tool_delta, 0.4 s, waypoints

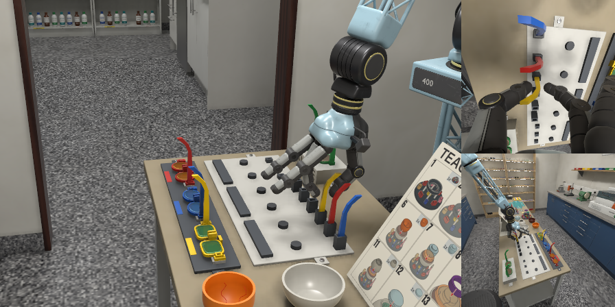R 217 547 1052, -14 99 -3, -96 -14 -24, 22, tips 0 -24 176, 30 123 159, 0 21 178, -30 125 157. Base. Camera 630, 1 41 91, 100 -3 0

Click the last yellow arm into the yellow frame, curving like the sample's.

R500500506497500500493t500505500i500503497m500495500r500500500 B500500500
